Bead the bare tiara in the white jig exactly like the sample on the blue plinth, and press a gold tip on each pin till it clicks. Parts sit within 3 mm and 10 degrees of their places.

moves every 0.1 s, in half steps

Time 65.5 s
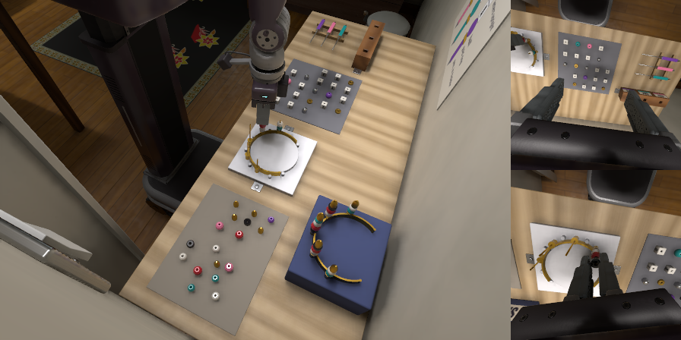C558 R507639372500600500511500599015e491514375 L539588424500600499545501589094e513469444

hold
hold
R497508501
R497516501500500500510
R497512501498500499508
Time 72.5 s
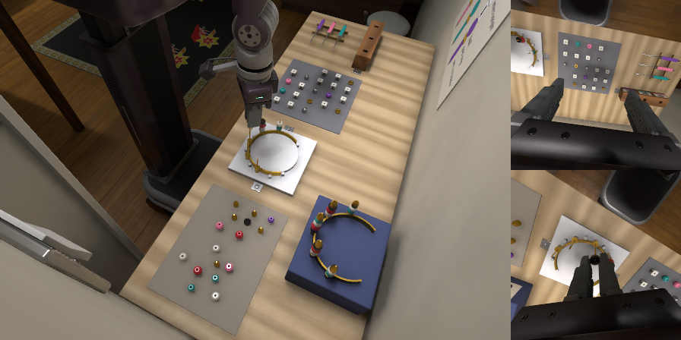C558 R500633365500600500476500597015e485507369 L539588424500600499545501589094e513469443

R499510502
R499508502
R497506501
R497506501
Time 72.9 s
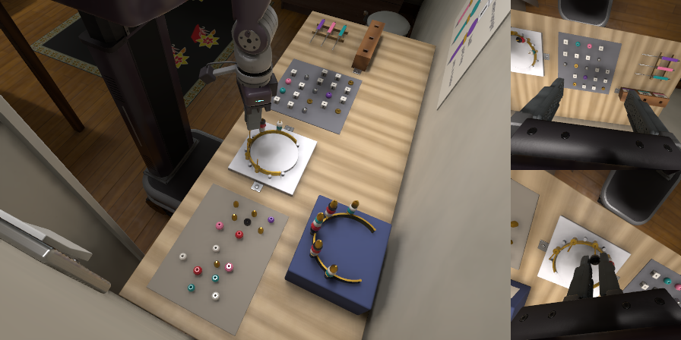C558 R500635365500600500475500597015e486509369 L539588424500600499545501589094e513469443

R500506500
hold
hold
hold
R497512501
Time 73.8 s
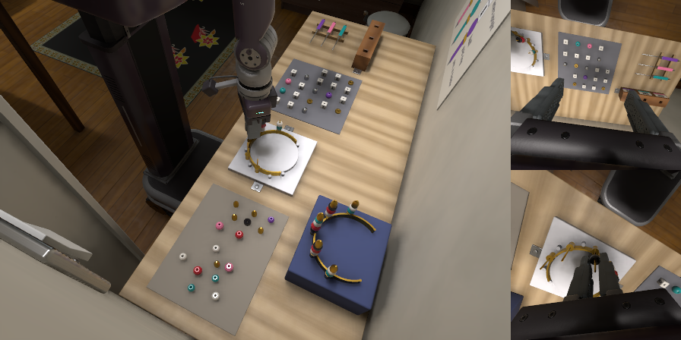C558 R501643365499600500475500597015e488518368 L539588424500600499545501589094e513469443

R497530501498502499510
R499514502500502500508 Le495504504
R499504502500500500500
hold
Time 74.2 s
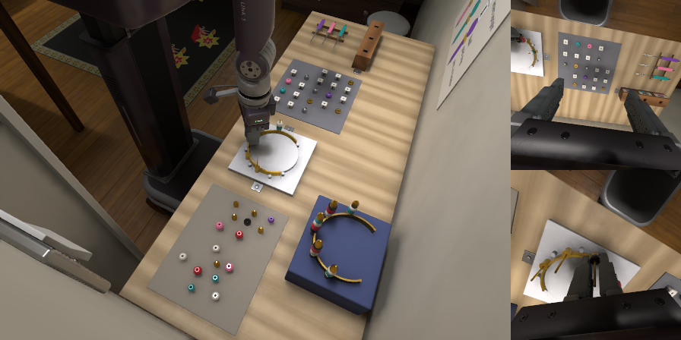C558 R500649365499600500476500597015e489522368 L539588424500600499545501589094e512470444

hold
hold
R499496502
R497480501
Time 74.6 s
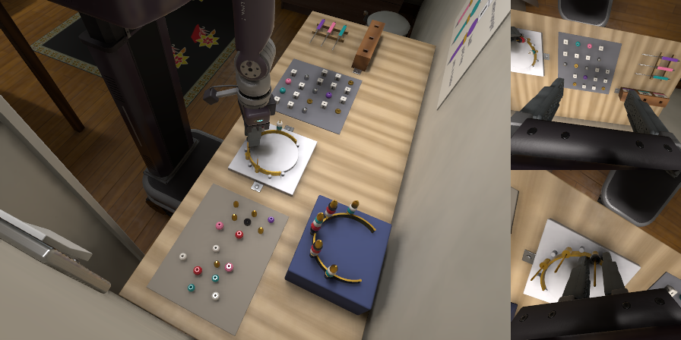C558 R500649365500600500476500597023e489522368 L539588424500600499545501589094e513470444

R497458501
R499436502500498500500
R499422502
R497428501500496500500
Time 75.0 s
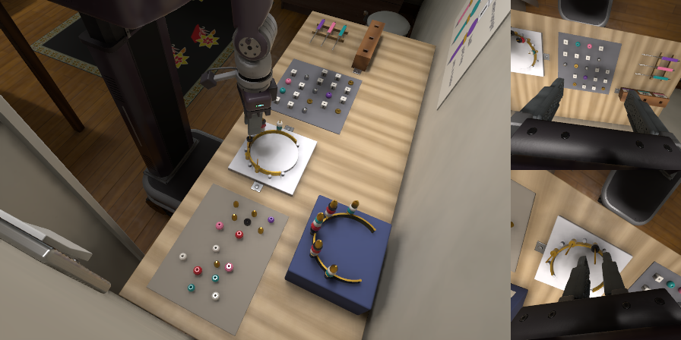C558 R500638365500600500475500597023e485510370 L539588424500600499545501589094e513470444

R497446498500494500500e475456505
R497470483500492500500e483478493
R496494463502494501500e491500477 Le502500497
R493510439501494503500
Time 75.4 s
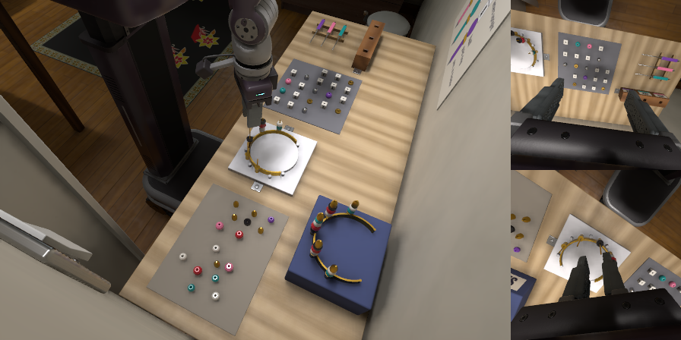C558 R500629363500600500471500596023e481505368 L539588424500600499545501589094e513469444

R489520420499494502505
R489528410498494499500
R489530407498494499500
R487532406497492501500
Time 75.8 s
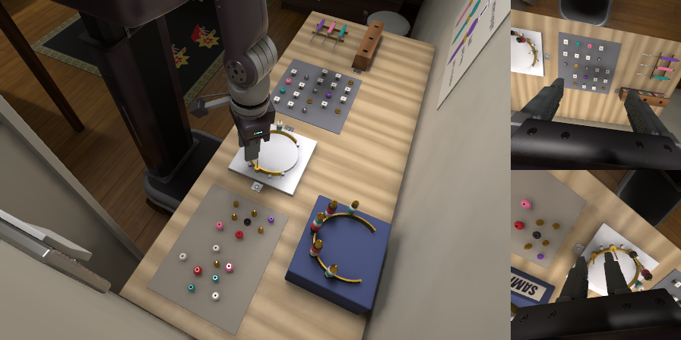C558 R498635343500600501466499594028e480511354 L539588424500600499545501589094e513469444

R487532406497492501500
R487532406497494501500
R487532406497494501500
R489530407497494501500
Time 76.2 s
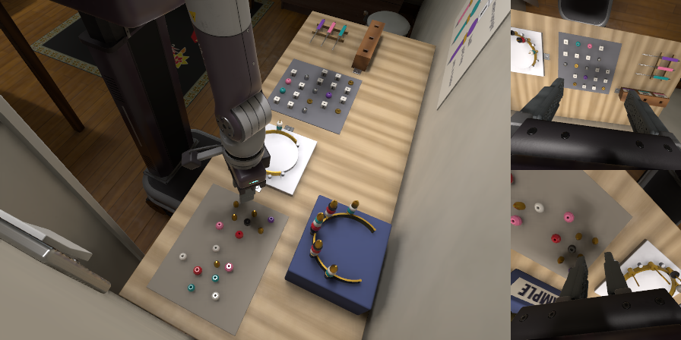C558 R496642322500600501461499592028e477520341 L539588424500600499545501589094e513469444

R490528413497494501500
R490520433497494501500
R493514454
R497504476
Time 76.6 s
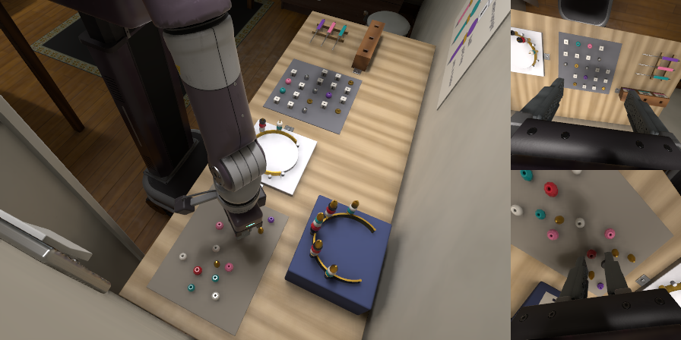C558 R494648307499600501457499590028e475528332 L539588423500600499545501589094e513469444

hold
R499498502498500499500
hold
hold
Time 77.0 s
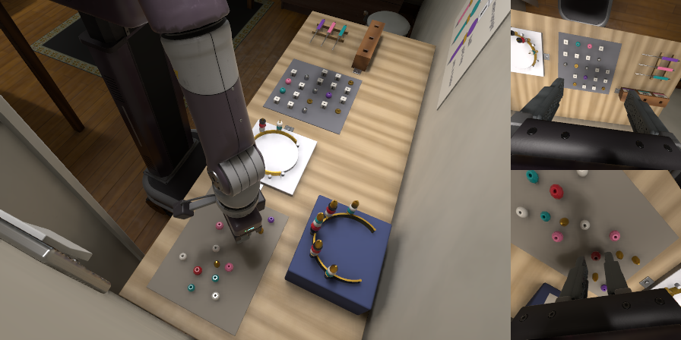C558 R494648306500600500457500590028e475529332 L539588424500600499545501589094e513469444

hold
R499498502
hold
R501498503
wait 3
R499510502
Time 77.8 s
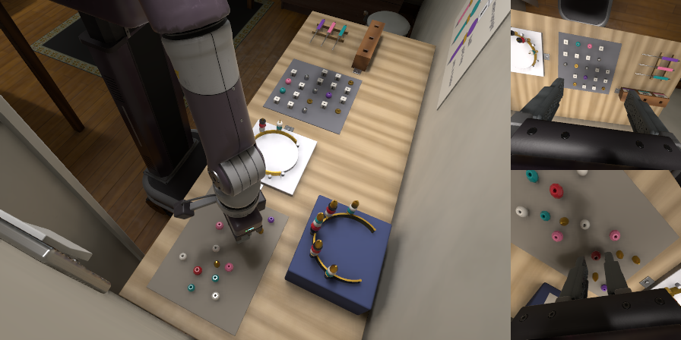C558 R494648306500600500457500590028e475529332 L539588424500600499545501589094e513469444

R501522503
R501526503
R499526502
R499516502
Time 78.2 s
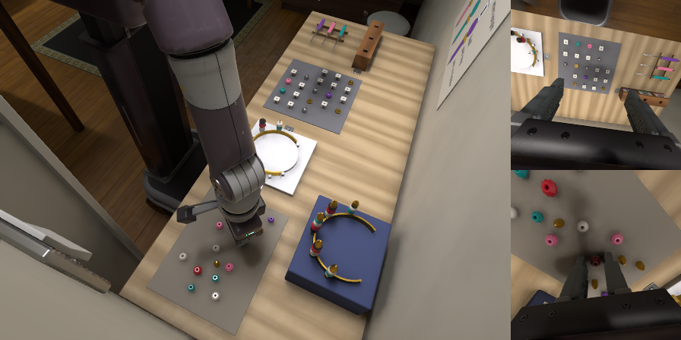C558 R495653306500600500457500590028e476534331 L539588424500600499545501589094e513469444

R499508502
hold
hold
R499498502500500500483
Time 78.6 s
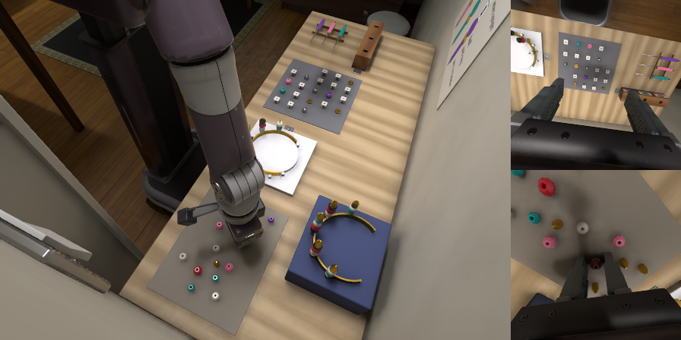C558 R495655306500600500457500590028e476535331 L539588424500600499545501589094e513469444

hold
hold
hold
R499494502500500500493
R499478502
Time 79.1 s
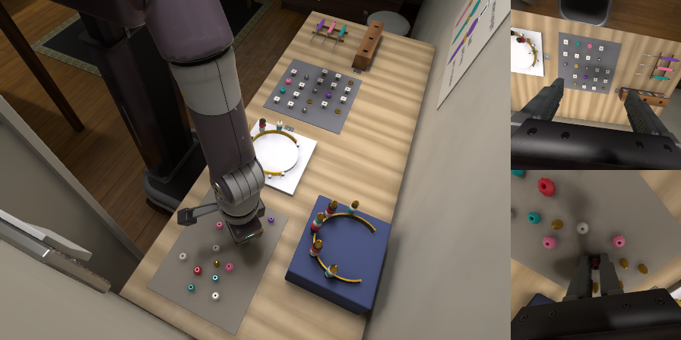C558 R494655306500600500457500590017e476535331 L539588424500600499545501589094e513469444

R501462503
R500458507500504500500
R500460517500508500500
R502462543500514500500
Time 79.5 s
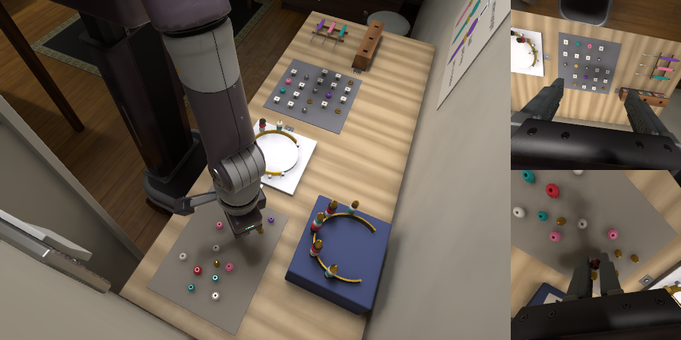C558 R495647307500600500460500592017e475527333 L539588424500600499545501589094e513469444

R506460569500518500500
R507462589502520501500
R506464597502520501500
R507466602502518501500
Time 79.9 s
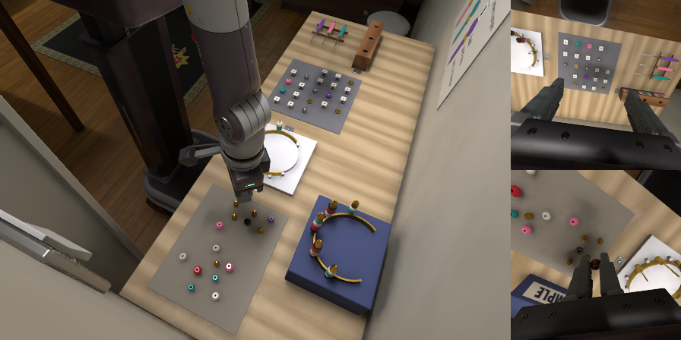C558 R496639325500600499474501597017e478516343 L539588424500600499545500589094e513469444

R507470602503518499500
R507474602503520499500
R506476604503520499500
R506480604503520499500
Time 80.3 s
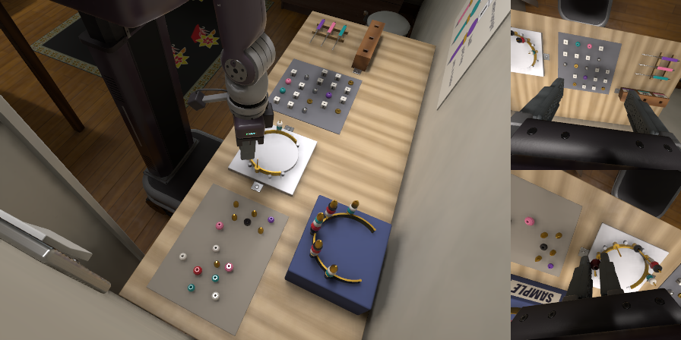C558 R498633347500600499488501599017e480508357 L539588424500600499545500589094e513469444

R507486599503520499500
R505494581502516501500e507494553
R503498556502510501500
R501500527501506498500
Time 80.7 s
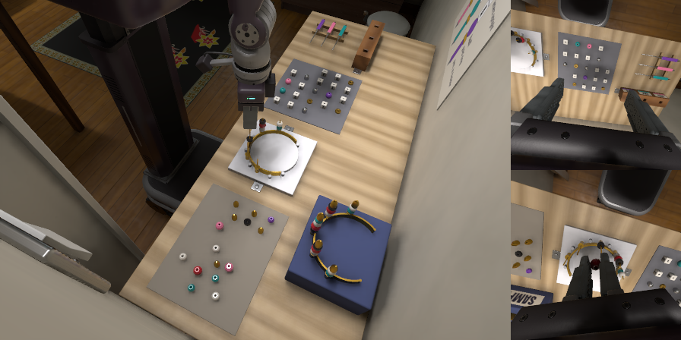C558 R499631363499600499500501600017e482506369 L539588424500600499545501589094e513470444

R499500509
hold
hold
R498506503
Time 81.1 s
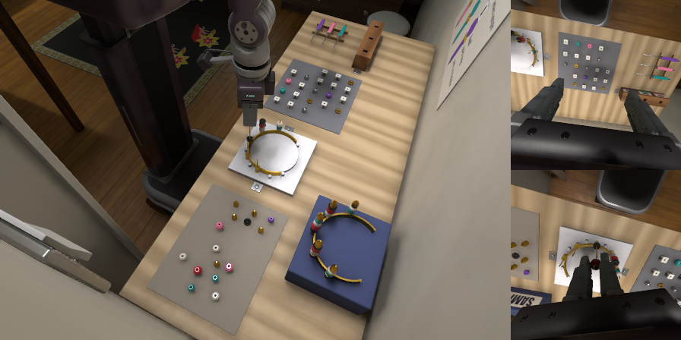C558 R499631364500600500501500600017e482506370 L539588424500600499545501589094e513470444

R499512504
R499512504
R499510502
R497508501
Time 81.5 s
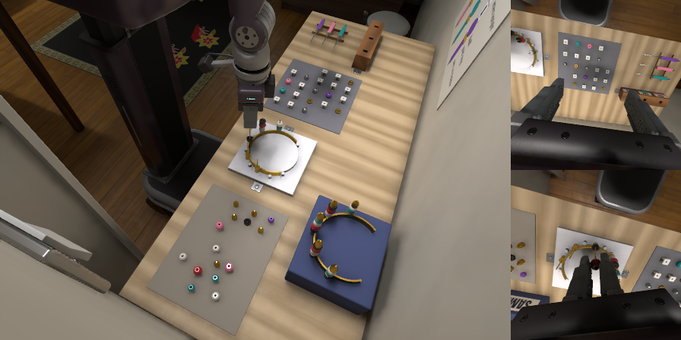C558 R499634365500600500501500600017e484508370 L539588424500600499545501589094e513470444

R497508501
R500506500
R500506500
hold
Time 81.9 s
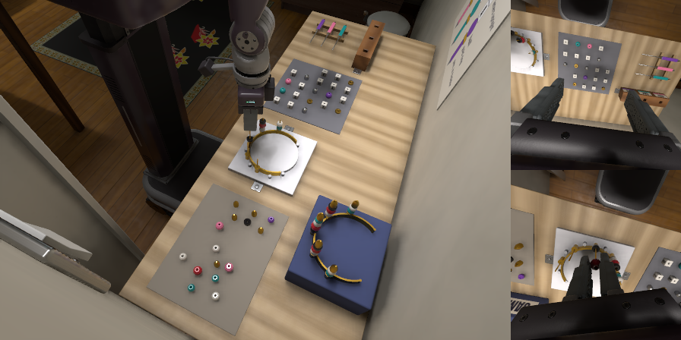C558 R499636365500600500501500600017e484510369 L539588424500600499545501589094e513470444

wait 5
R497500501
hold
R497498501
hold
R499500502
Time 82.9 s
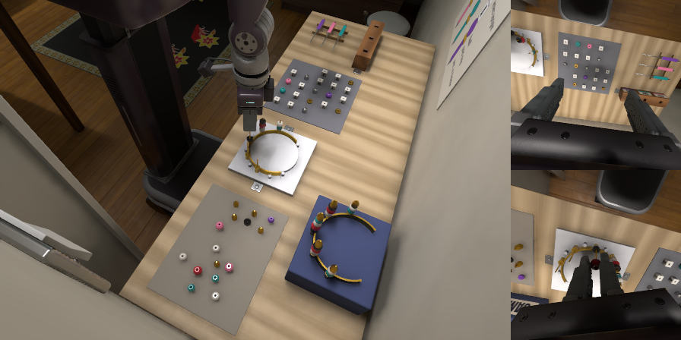C558 R499636365500600500501500600017e484510369 L539588424500600499545501589094e513470444

R499510502
R497522501
R498532499
R499540502
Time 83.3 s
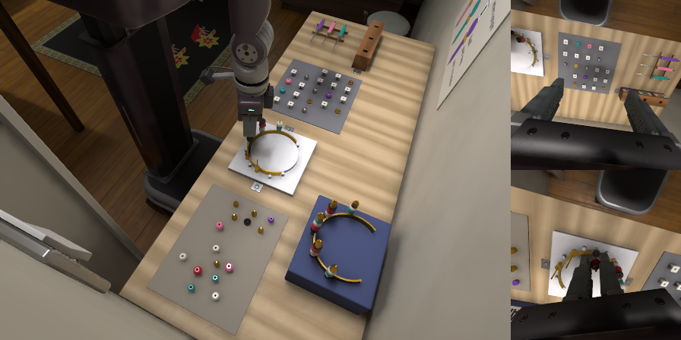C558 R499642365500600500501500600017e486515368 L539588424500600499545501589094e513470444

R499536502
R499526502500500500510e498526499 Le501500498
R497512501500500500508
R497498501
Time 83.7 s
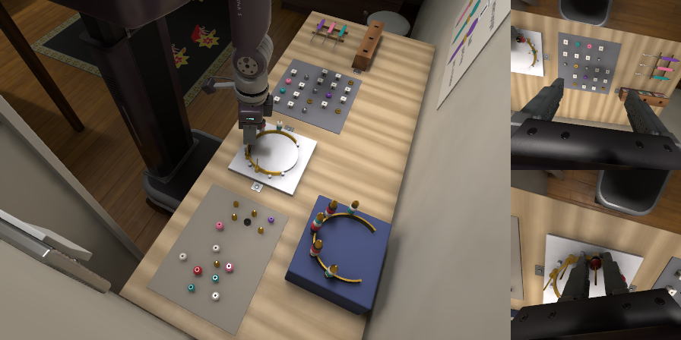C558 R499647365499600500501500600025e487521368 L539588424500600499545501589094e513469444

R499478502
R499460502
R500442500
R498434499
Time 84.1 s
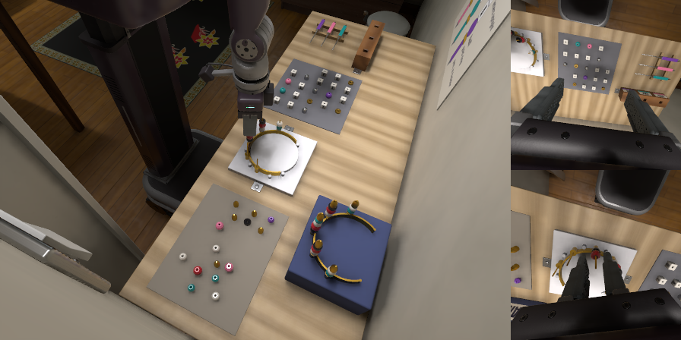C558 R499639365500600500501500600025e484513369 L539588424500600499545501589094e513469444

R495448494500502500500
R490468486
R480484462502504501500
R471492436
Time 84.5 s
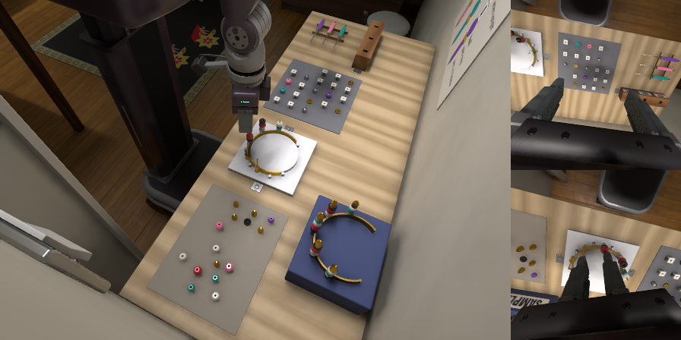C558 R496631359500600500503500600025e480506367 L539588424500600499545501589094e513470444

R463498419500502500500
R456504412499504502500
R453506409
R452508407497502501500
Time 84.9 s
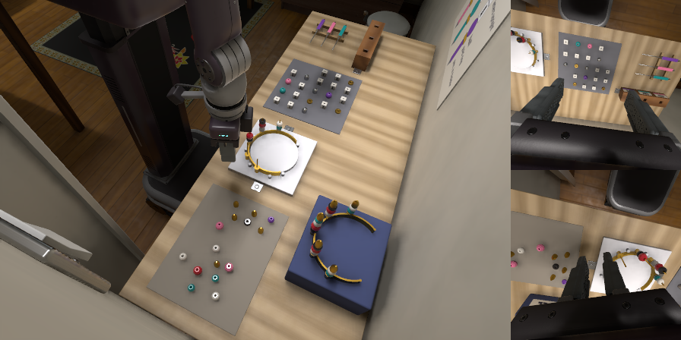C558 R487632339500600501505499600025e474507353 L539588424500600499545501589094e513469444

R455510406497502501500e461520447 Le501500498
R456512409497504501500
R456514409
R456516409499502502500
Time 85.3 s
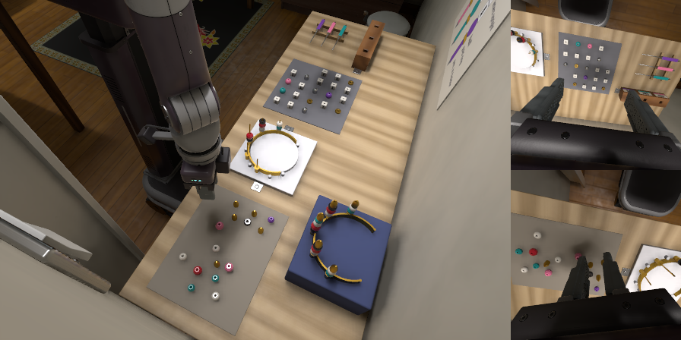C558 R479635319501600501507499600025e466511341 L539588424500600499545501589094e513469444

R456520409498504503500
R455524411496504502500
R457532415
R463536423497502501500
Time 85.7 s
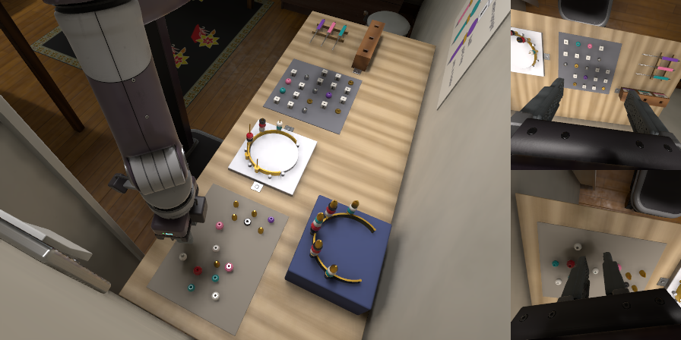C558 R470642300500600501509499600025e459520329 L539588424500600499545501589094e513469444

R476536447
R486534471497502501500
R492520490
hold
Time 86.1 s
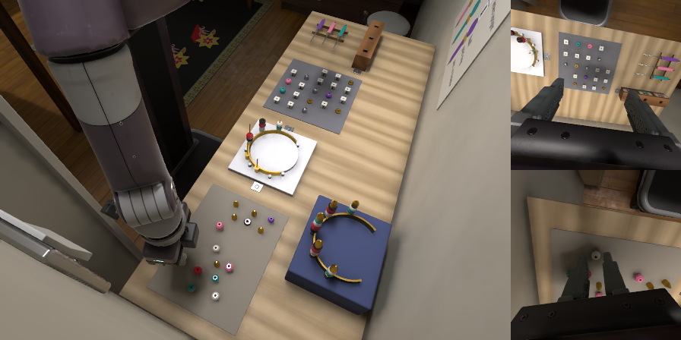C558 R467648294500600501510499599025e457528324 L539588423500600499545501589094e513469444

hold
hold
R500498500
hold
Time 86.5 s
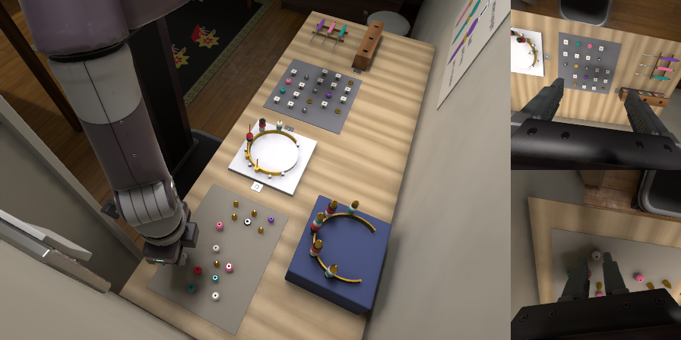C558 R467648294500600500510500599025e457528324 L539588424500600499545501589094e513469444

R499504502
R501516503
R501524503
R499526502
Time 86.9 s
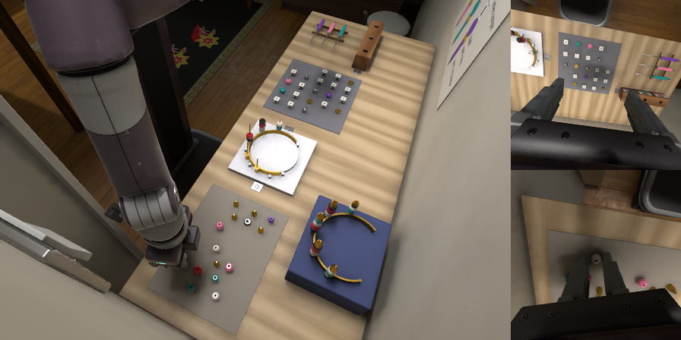C558 R467651294500600500510500599025e457531324 L539588424500600499545501589094e513469444

R499522502
R501514503
hold
R499498502
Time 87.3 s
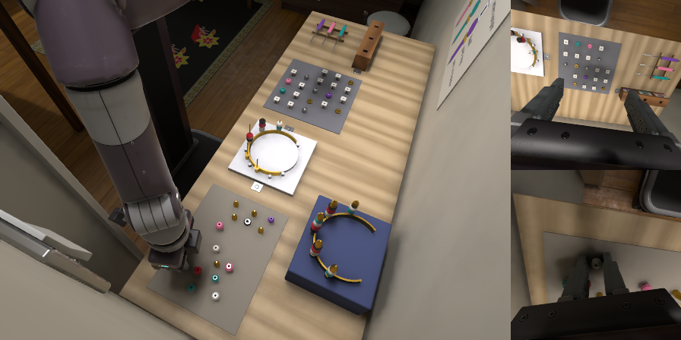C558 R467655294500600500510500599025e457535323 L539588424500600499545501589094e513469444

R499498502500500500485
hold
hold
R499498502500500500494
R498496503
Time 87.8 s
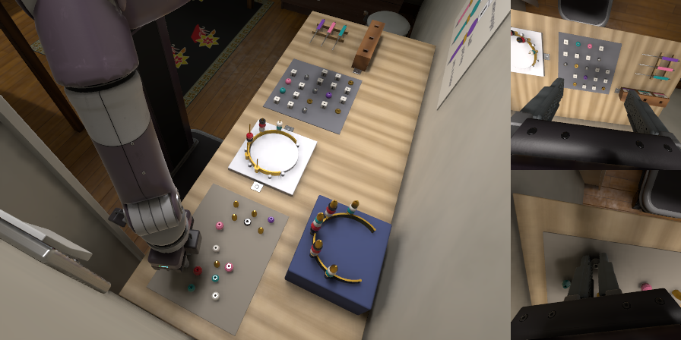C558 R467655294500600500510500599014e457535323 L539588424500600499545501589094e513469444

R499484504
R502472508
R509466526
R520466548
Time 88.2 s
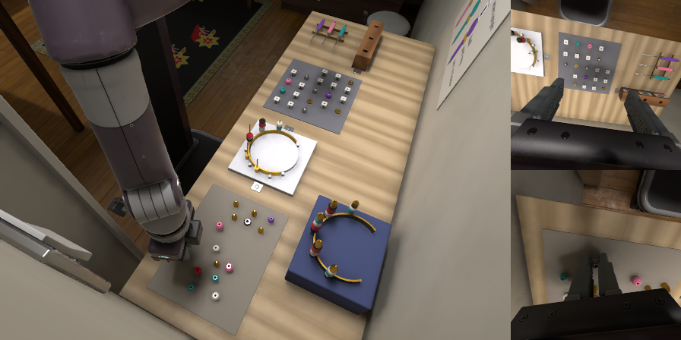C558 R469649298500600500511500599014e458530325 L539588423500600499545500589094e513469444

R533464569
R537464584500500500500
R541464592
R542466594e531462558
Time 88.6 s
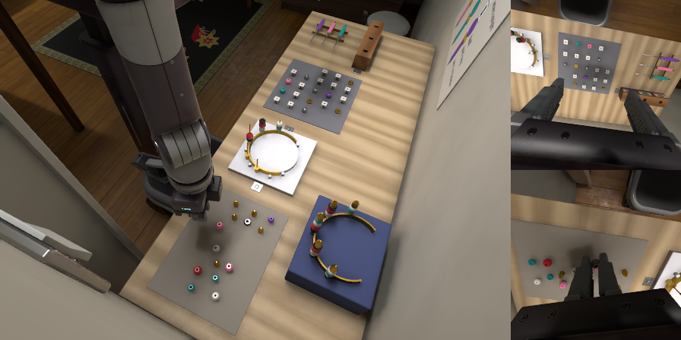C558 R477642315500600499511501599014e464519334 L539588424500600499545500589094e513469444

R542468594
R542470594
R541472596
R541474596
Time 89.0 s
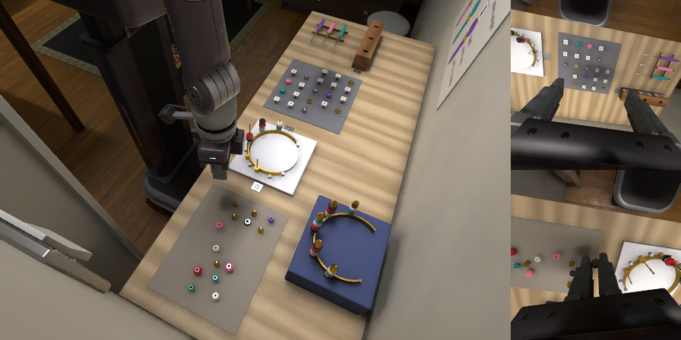C558 R485636333499600499511501599014e471512348 L539588424500600499545500589094e513469443

R541476596
R542478594
R542482594
R540488593
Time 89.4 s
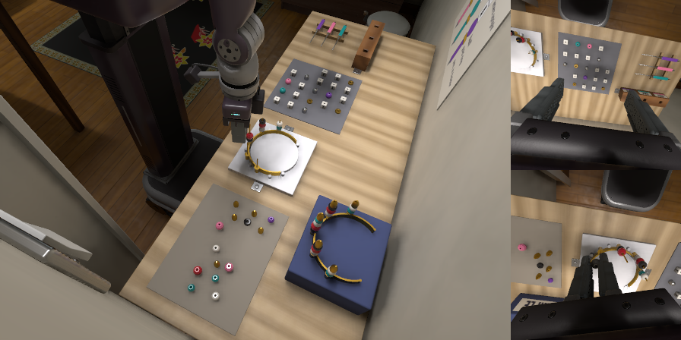C558 R494632353499600499511501599014e478507362 L539588424500600499545500589094e513469443

R532494573
R523498552
R510500528
hold
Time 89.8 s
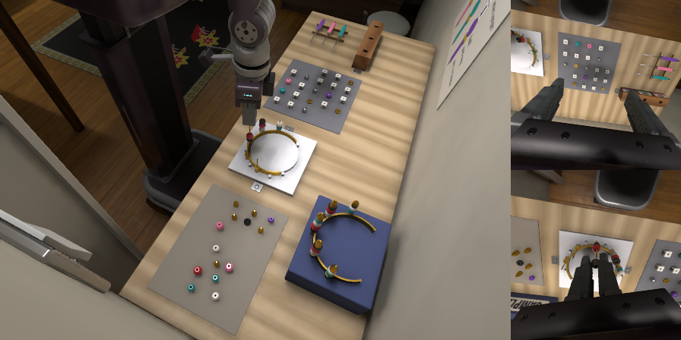C558 R499631365500600500511500599014e482506370 L539588424500600499545501589094e513469443

R499500502
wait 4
R500498500
hold
hold
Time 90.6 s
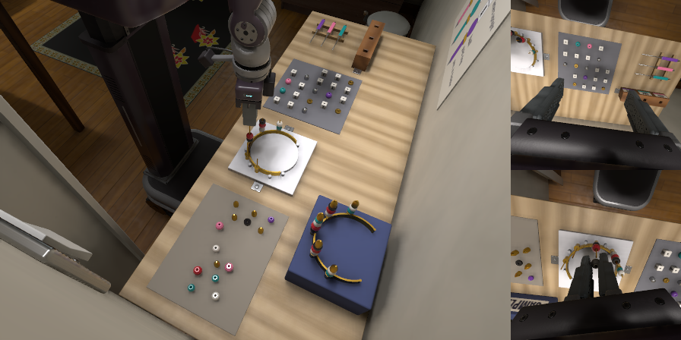C558 R499631365500600500511500599014e482506370 L539588424500600499545501589094e513469443

R499498502
hold
R499502502
R498508503
R496512502
R497512501
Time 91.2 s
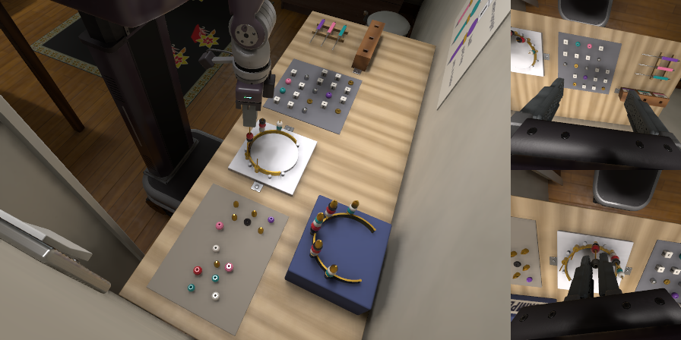C558 R499633365500600500511500599014e483508370 L539588424500600499545501589094e513469443

R499508502
R499506502
R497506501
R497506501
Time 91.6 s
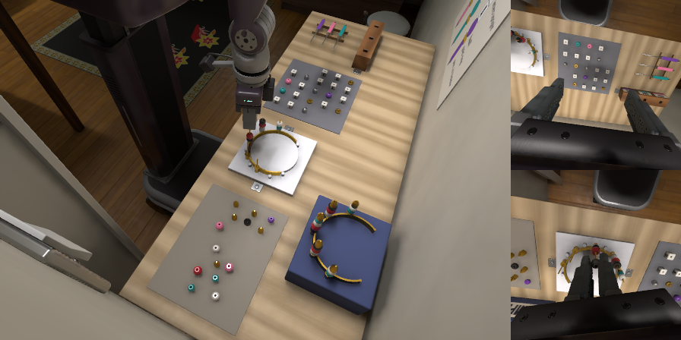C558 R499635365500600500511500599014e483510369 L539588424500600499545501589094e513469443

R499506502
hold
hold
hold
hold
